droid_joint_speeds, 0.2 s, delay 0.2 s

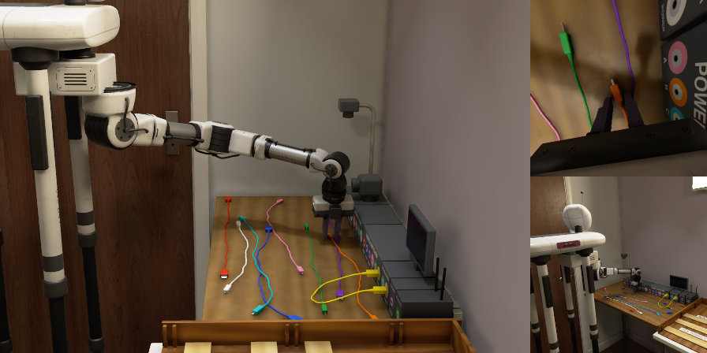R joints -49 77 93 75 -71 -88 -122, 828 139 16, -1 15 -99, 100 7 0, 22. Torso joints 667. Base. Camera 591 -1668 728, 2 96 -28, 100 -2 1

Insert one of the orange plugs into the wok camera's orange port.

[0.09, 0.03, 0.09, -0.01, 0.14, -0.09, -0.12, 0.80, 0.000, 0.000, 0.000, 0.00]
